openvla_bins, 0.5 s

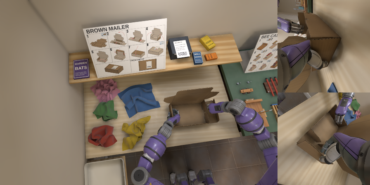R 516 106 1130, 36 -4 93, -91 20 36, 15, tips 15 28 124, 21 57 125, 4 59 126, -13 60 121. L 232 147 1202, -15 -49 86, -99 14 -9, 5, tips 17 -38 123, 20 -58 125, 4 -58 124, -13 -58 121. Base. Camera 1216, -1 -32 -95

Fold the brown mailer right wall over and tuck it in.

126 122 108 125 87 142 185 128 108 128 128 149 128 128 150 128 128 146 129 128 128 127 128 128 128 0 128 128 128 128 128 128 128 128 128 128 128 128 128 128 128
